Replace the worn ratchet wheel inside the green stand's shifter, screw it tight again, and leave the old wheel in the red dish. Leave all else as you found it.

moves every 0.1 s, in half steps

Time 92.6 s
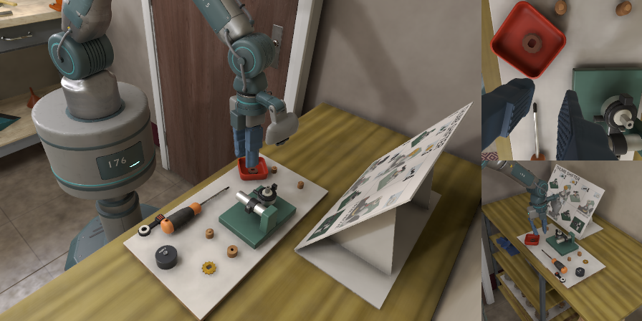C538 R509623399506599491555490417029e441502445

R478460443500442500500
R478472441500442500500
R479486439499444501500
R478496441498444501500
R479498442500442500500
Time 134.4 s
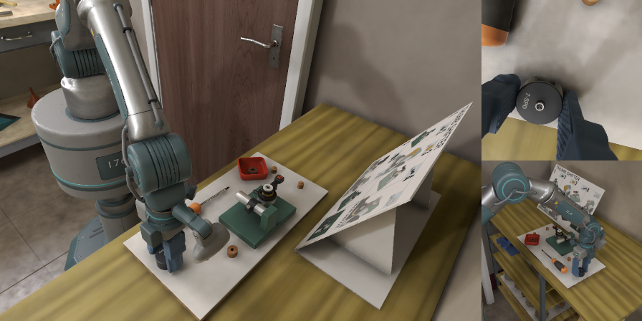C538 R471642343500600500574500433042e432519408

R500498503500500500494
hold
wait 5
R500488503
R500476503
R500464503
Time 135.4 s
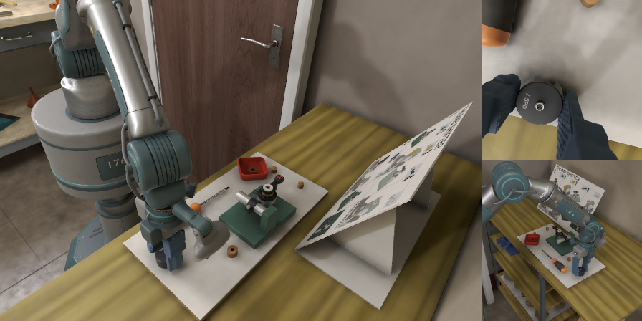C538 R471640343500600500574500433042e432518409

R503458503
R515450511
R531444523
R554448540
R573454550
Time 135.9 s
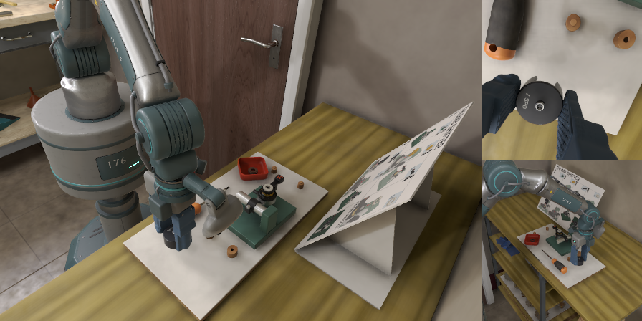C538 R476629346500600500574500433042e432513415

R584460559500502500500
R586458560
R586458560
R583464559
R586476560
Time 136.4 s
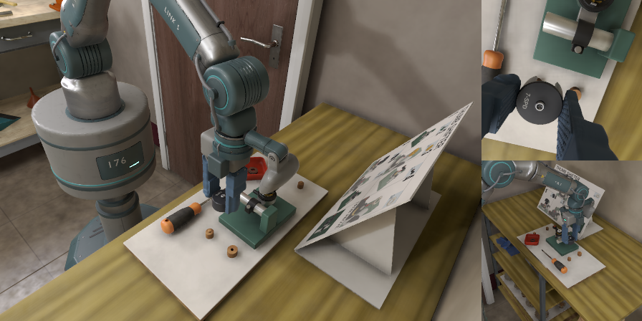C538 R500618362500600500574500432042e441512424

R588488561
R579496555501502499500
R566500546
R538508527
R514516512
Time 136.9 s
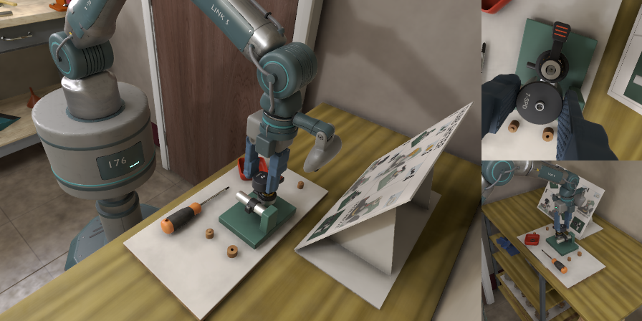C538 R519618374500600500573500432042e450516429

R500512503
hold
hold
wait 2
R496496498
hold
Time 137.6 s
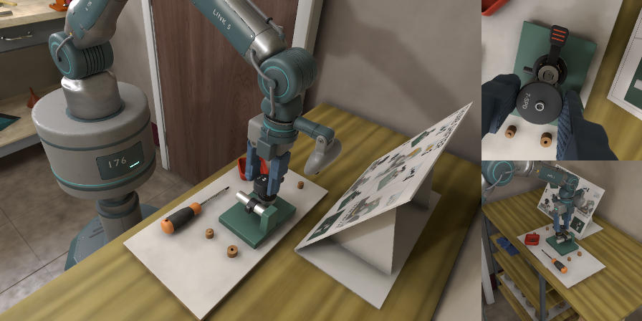C538 R519619374500600500573500432042e451516429

R496496498
hold
hold
R499498501
R501498504
R508500512
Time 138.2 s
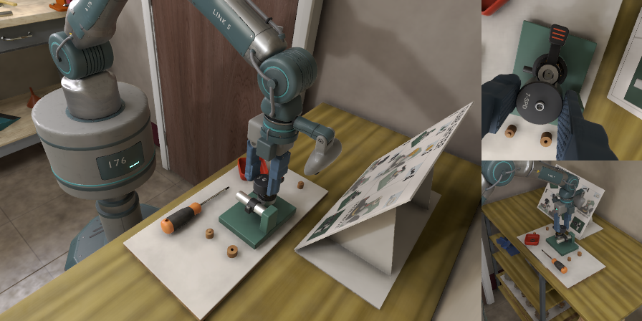C538 R520619375500600500573500432042e451516429

R513504518
R515512519
R511516517
R504518510
R500512503
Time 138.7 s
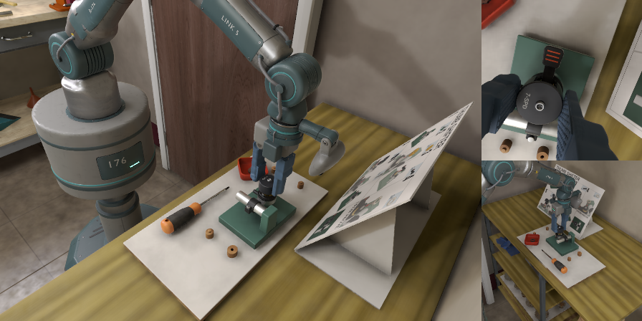C538 R523624378500600500573500432042e453518430

R497506500
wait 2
R497496500
hold
R497498500
R497500500
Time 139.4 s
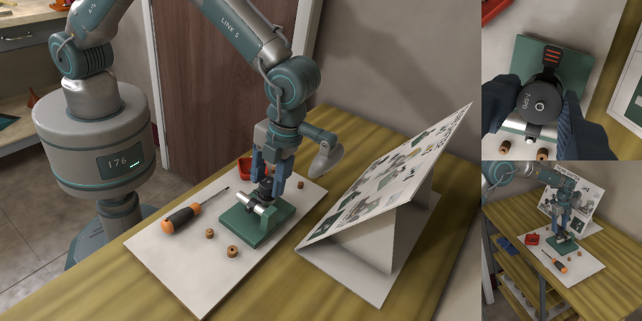C538 R523624378500600500573500432042e453518429

R497502500
R497504500
R497506500
R497508500
R497508500
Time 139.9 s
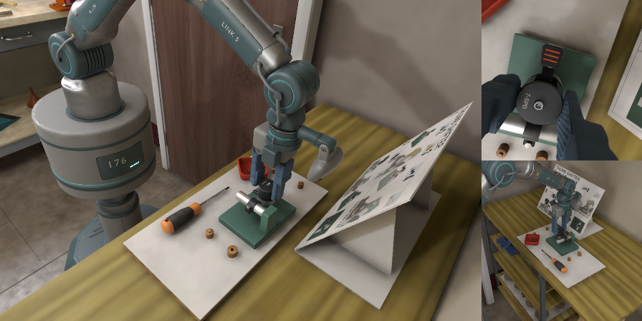C538 R523626378500600500573500432042e454519429

R497508503
R497506503
R497498500
R497498500
hold
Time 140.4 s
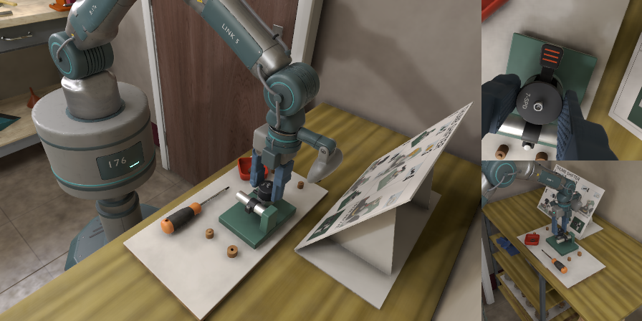C538 R523627378500600500573500432042e454519429

hold
hold
hold
R497498503
R498498504
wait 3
R499498501500500500510
R499498501500500500505
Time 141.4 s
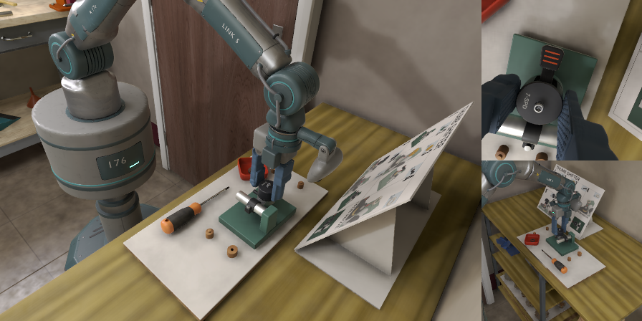C538 R523627378500600500573500432042e454519429

hold
hold
R497496500
R499496499
R499492499
R497482500
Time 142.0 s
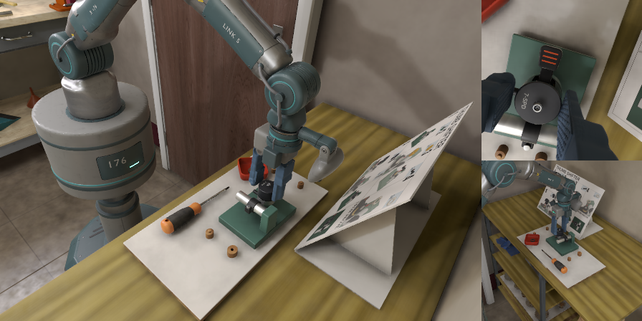C538 R523626378500600500573500432047e454519429

R496464501501500499500
R492448500503500497500
R478452496512500489500
R455472492525500477500
R435492489535500468500
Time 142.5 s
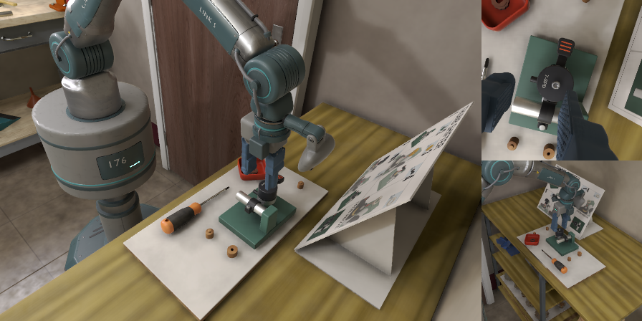C538 R517618377511599512573500432047e447514428

R427498488541500462500
R427498488541500462500
R427498488541498462500
R428498490543498464500
R428498489543498464500
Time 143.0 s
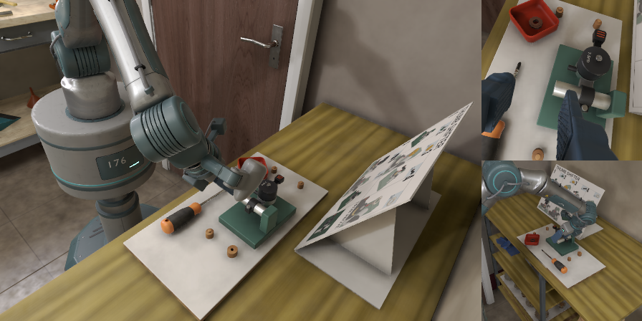C538 R498617374542578546573500432047e431513414

R428498489541500462500
R428496490541500462500
R428502489540498464500
R430512488540498464500
R440530492535498470500
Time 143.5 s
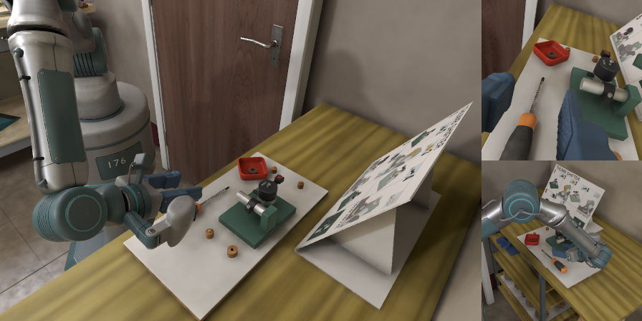C538 R480619370563539567573499432047e419527396

R458548494526498478500
R476550499516498487500
R490538503506500495500
R498520504
R500508504
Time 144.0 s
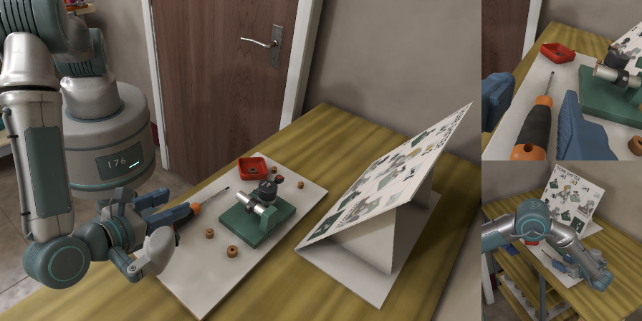C538 R475629369565527571573499432047e417540386

hold
hold
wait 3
R502498503
R504498505
hold
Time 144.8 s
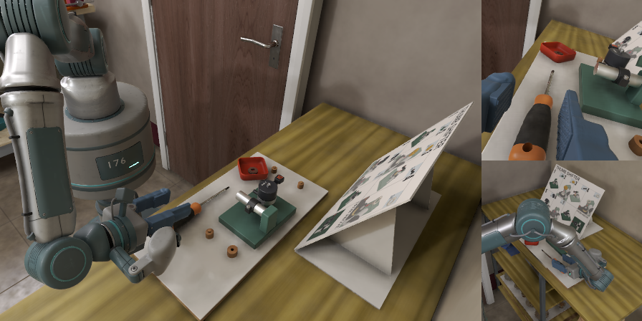C538 R475629370565528571574500432047e417541386

hold
hold
R498508501
R500518500500502500500
R500530500
R501536502
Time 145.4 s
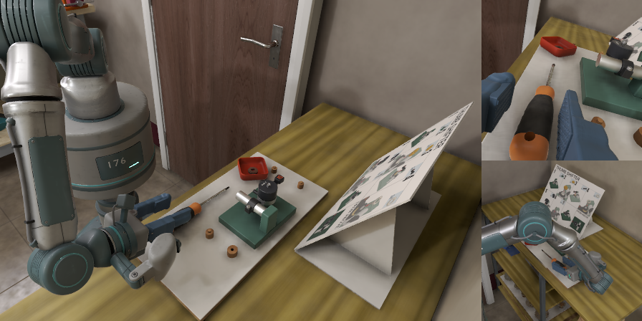C538 R475633369566528570573500432047e417543385

R501534502
R501524501
R500512503
hold
R500498503
hold
R500498503500500500481
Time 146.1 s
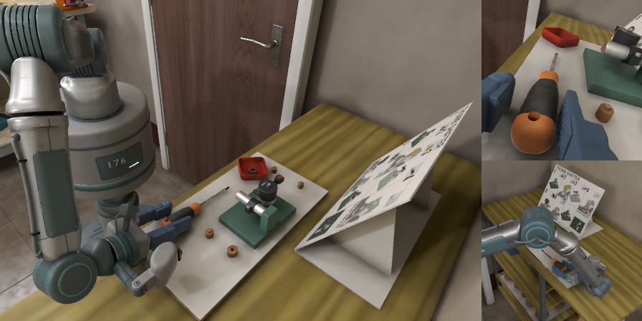C538 R476639369566528570573500432047e418548383

hold
hold
hold
R500498503500500500491
hold
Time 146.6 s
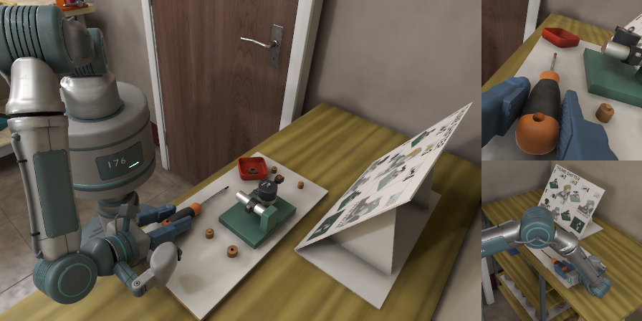C538 R476639369566527570573500432032e418548383

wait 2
R500496503
R500492503
R501486501
R501478501
R503468500497500503500
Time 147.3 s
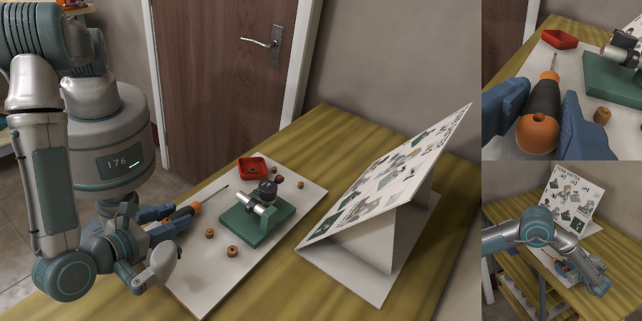C538 R476637369566528570573500432032e418546383

R506456500491500508500
R508440500483500514500
R513428501475500517500
R517418503460496510500
R521410506446490500500
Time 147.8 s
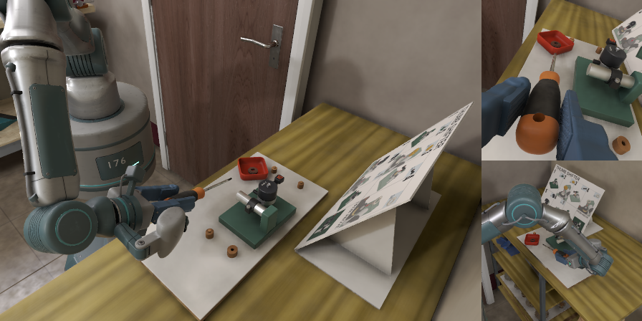C538 R478622369562547563574494432032e418527395

R526406513428478485500
R529408518415464473500
R533412524409450464500
R534416528410440463500
R534424532412432463500
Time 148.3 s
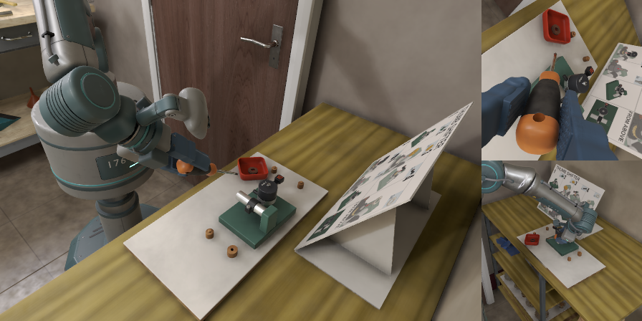C538 R486599373559571537580441487032e415502423

R535432533414426468500
R537442534418418472500
R537448535422412476500
R537456534428406481500
R538462531433402487500
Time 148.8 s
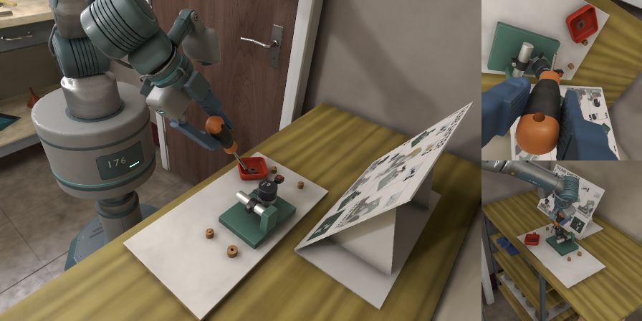C538 R496585381554580524536451579032e414494439

R537468528438398495500
R537472524443394498500
R538478521450392504500
R538482515456390508500
R536488507464390510500
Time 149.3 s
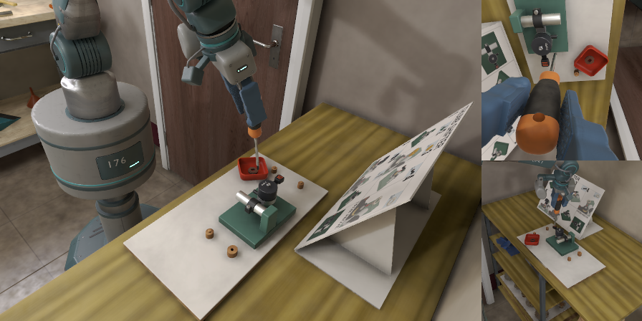C538 R506578387530593524447495585032e424496439

R530492498473390509500
R521496487485390504500
R516498477494394502500
R513500475498408501500
R514504479498426500500
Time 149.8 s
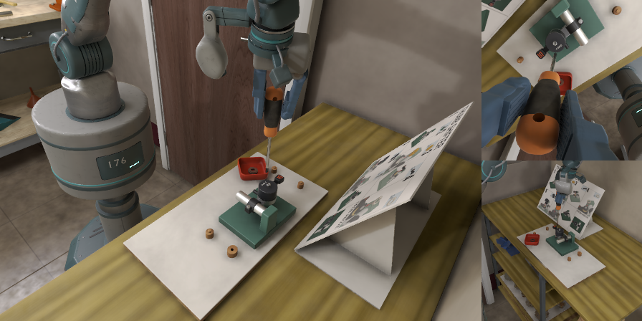C538 R513578382501597526400500505032e441509430

R509504486498452498500
R507504490500474498500
R501502494500488498500
R500500498
hold
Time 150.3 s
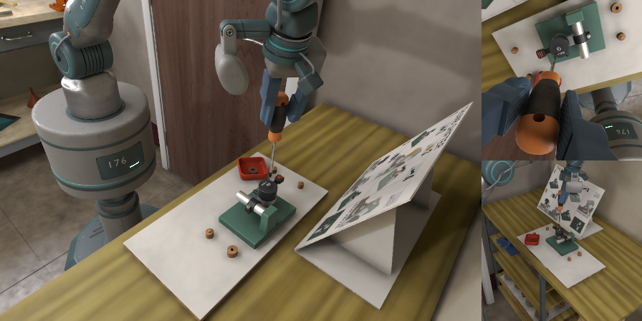C538 R515579380495597525402500480032e446514427

hold
R498498500
hold
R498502500498500502500
R498506502495498503500
R500510502495498503500
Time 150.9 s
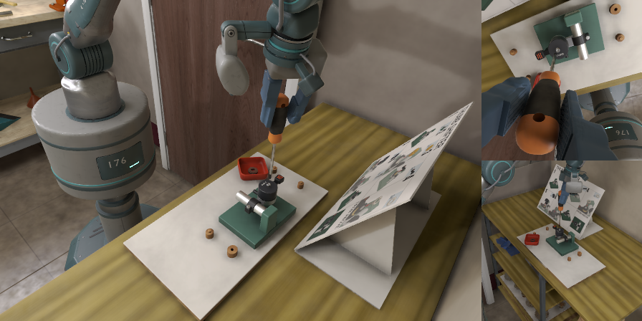C538 R515580380494597523402499480032e447514427

R500510502495500503500
hold
hold
hold
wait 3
R496498499
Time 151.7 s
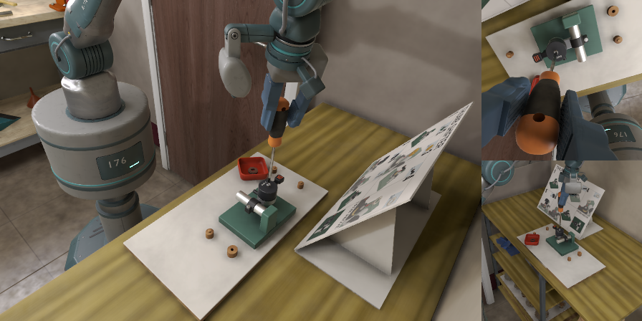C538 R515582380493597521402497480032e447514428

R494498499
hold
hold
hold
R499496504
R501496506
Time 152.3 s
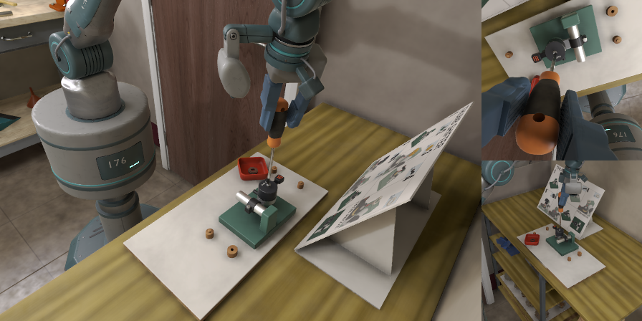C538 R515582380493597521402497480032e447514428

hold
hold
hold
R496500501
R496504499
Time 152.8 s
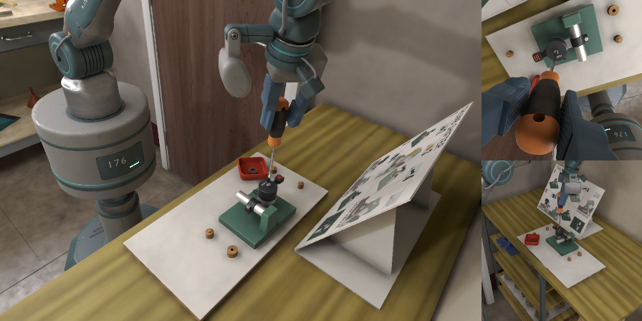C538 R515582380493597521402497480032e447514428

R496508499
R498510502500502500500
R497506503500516500500
R494502507500534500500
R494502511500568500500
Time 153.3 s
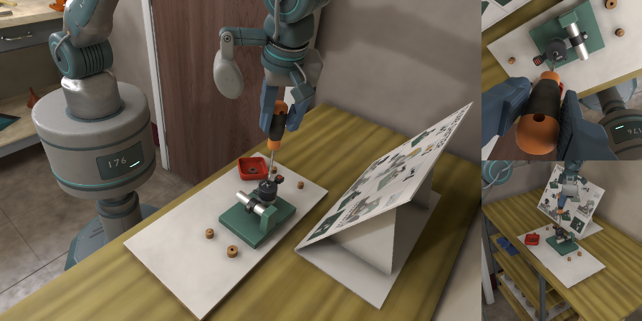C538 R515584380496597522400497492032e446513428

R497500516500598500500
R499500516500614500500
R502500516502618500500
R504500513503618501500
R509500514501616502500
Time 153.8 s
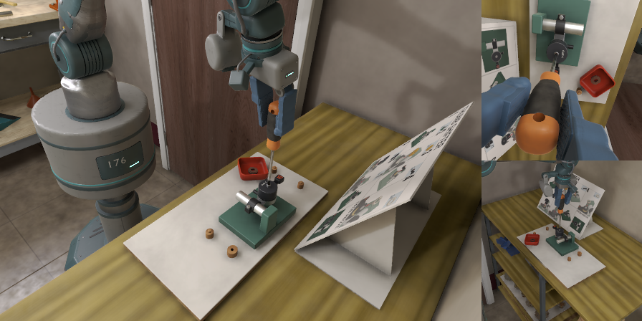C538 R516584384519597514447498585032e435502436

R513500510502616501500
R514500507502616501500
R514500503502614500500
R514500501502612498500
R514500498502612498500
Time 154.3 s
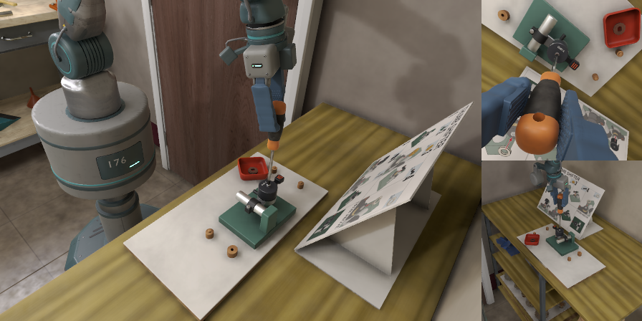C538 R520584385521597491546498589032e432497445

R513500495501612497500
R511500491501612497500
R510500487500614497500
R506500484499616497500
R503500482499616497500
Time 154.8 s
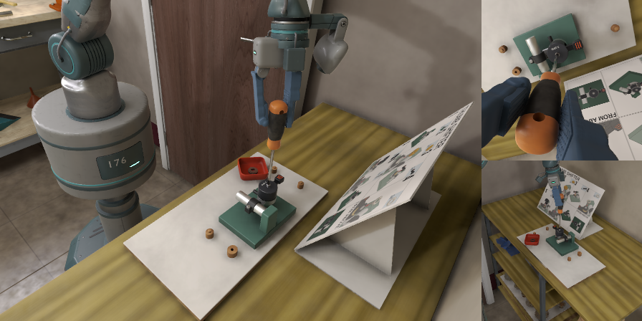C538 R523584383502598478600499505032e440501445

R499500482498616498500
R495500480498618498500
R491500482497618497500
R486500482496618497500
R483500485496616498500
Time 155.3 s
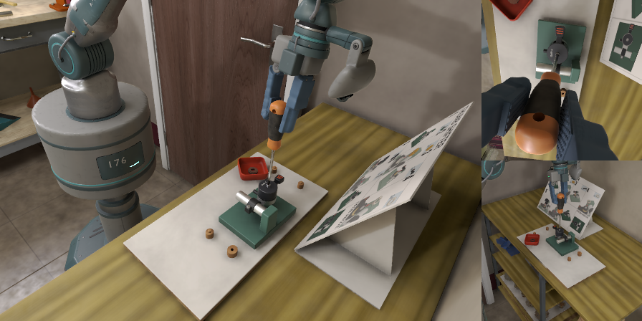C538 R522584379482598488553499415032e452512438

R482500488494614501500
R484500492495592502500
R487500494496562501500
R490500497496530502500
R492500498496510502500
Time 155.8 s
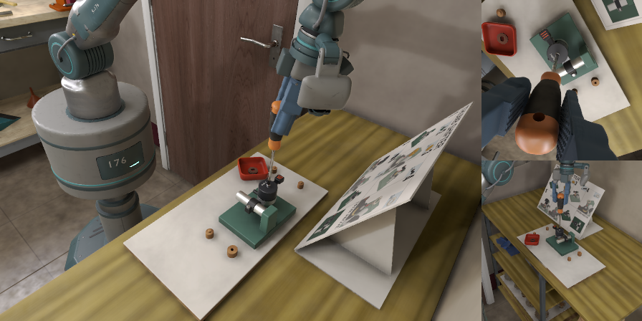C538 R520584378478598500496499400032e455519432

hold
R494500496
hold
R494494496
R494488496
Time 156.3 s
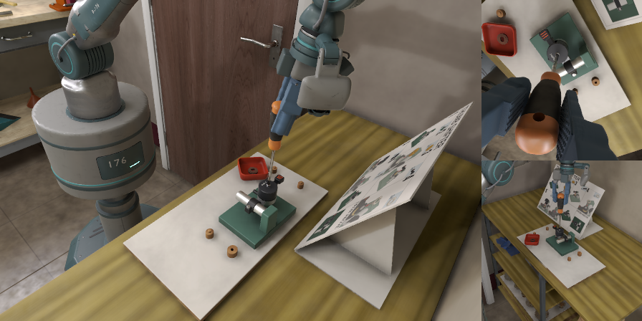C538 R520584378478598500496499400032e455519431

R496484498496486502500
R498486498496470502500
R504492506498436500500
R509496509500406500500
R510494512500388500500
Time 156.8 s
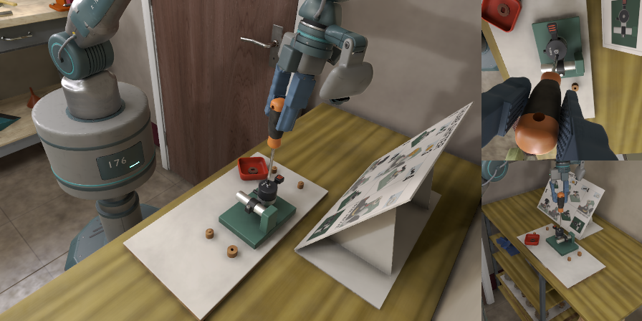C538 R521582378481597487547497412032e454515436

R507496514500384500500
R504494515500384500500
R501494516500384500500
R499496517502384499500
R496496518503384501500
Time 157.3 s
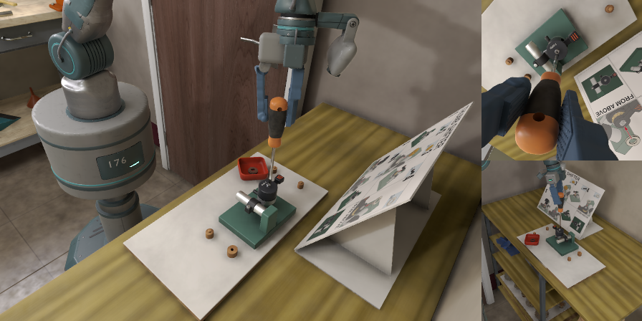C538 R523582382502597477600497498032e442503445

R490496515500384502500
R489496513500382500500
R486496512502384501500
R483496509501388503500
R482498505499388501500
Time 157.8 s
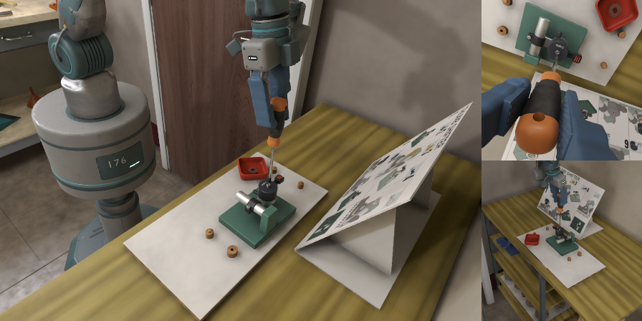C538 R520582385521597490552498585032e432497446

R481498504500388500500
R480498500501386502500
R481498496500384502500
R482498493498384502500
R483498491498384502500
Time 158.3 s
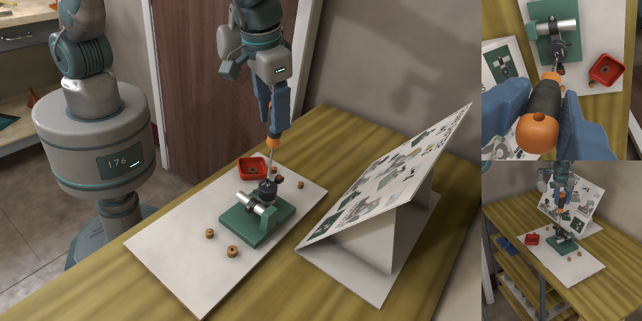C538 R516582384519597513453498588032e433500439

R487496490499382502500
R489498488500382500500
R493498484500384500500
R495498484500384500500
R498498488498402501500
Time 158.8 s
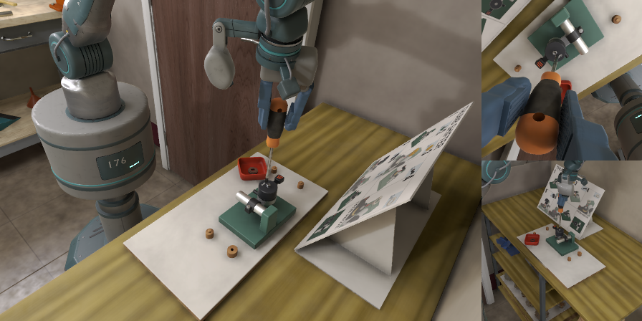C538 R514582380498597523400497503032e443511429

R499498492498434500500
R498496498500464500500
R498496500
hold
hold
R498498502
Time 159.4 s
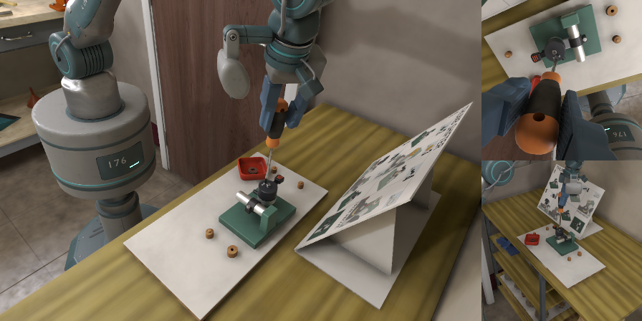C538 R514582379492597522402497480032e447514428

R503498503
R509498504
R507498504
R502496502
hold
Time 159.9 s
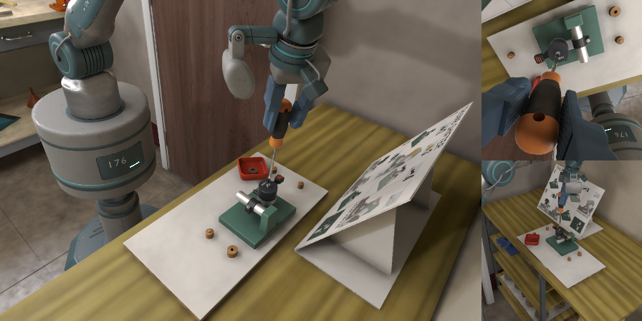C538 R516582380492597522402497480032e448515427

hold
R496500501
R498504502
R498508502
R498508502500502500500
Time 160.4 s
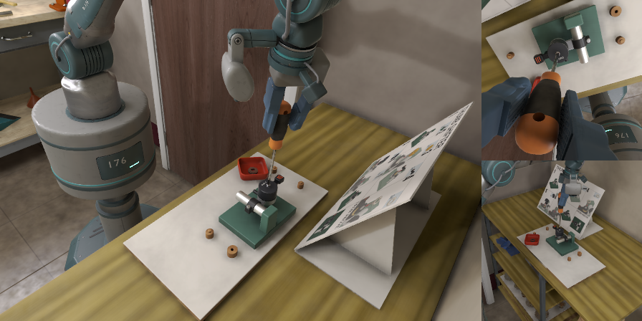C538 R516583380492597522402497480032e448515427

R496504501500514500500
R495504503500534500500
R495504507500570500500
R495502512498600500500
R497502514498614500500
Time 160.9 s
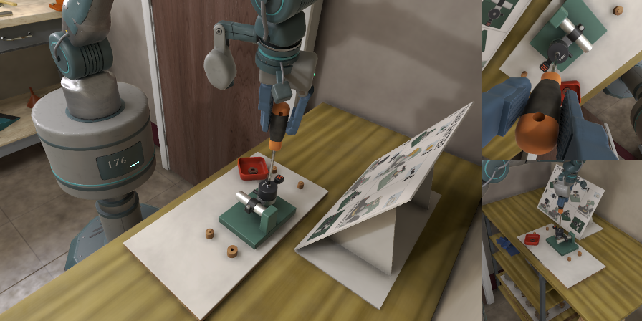C538 R515584382506597522407498536032e443510430

R499500513500616500500
R503500510500618500500
R505500509501618502500
R507500508499616502500
R506500505499616502500
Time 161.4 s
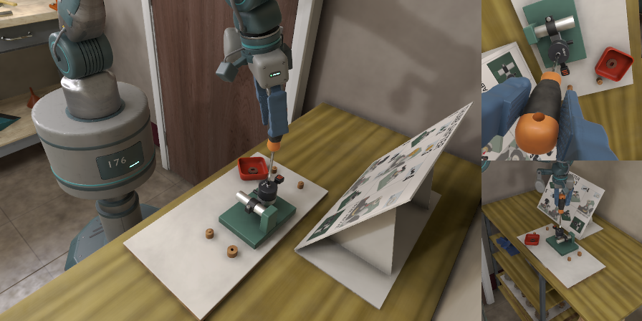C538 R517584384523597506486498599032e433500440

R507500504500614500500
R508500500500612500500
R510500498500610502500
R509500496501610502500
R507500493500614500500
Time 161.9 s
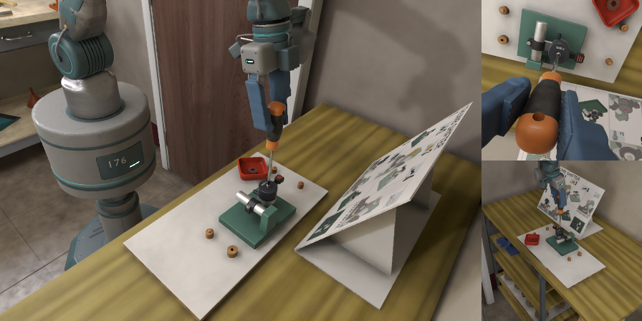C538 R520584384517597486570498571032e433498446

R506500492501616499500
R503500488501616498500
R503500488500616500500
R500500488498616500500
R495500486498618498500
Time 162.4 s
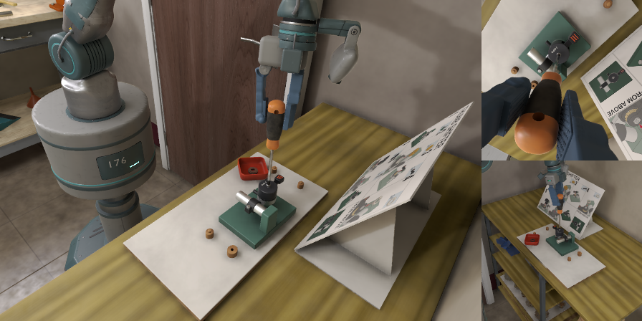C538 R522584381494597479593498464032e444504444

R492500486498618499500
R490500485497616499500
R488500489497616500500
R486500489497616500500
R487500494497592501500
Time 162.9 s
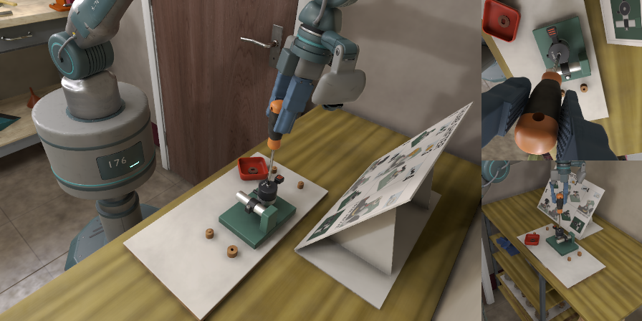C538 R520584379478597495515499401032e454516435

R489500495496560499500
R492500499496530500500
hold
hold
hold
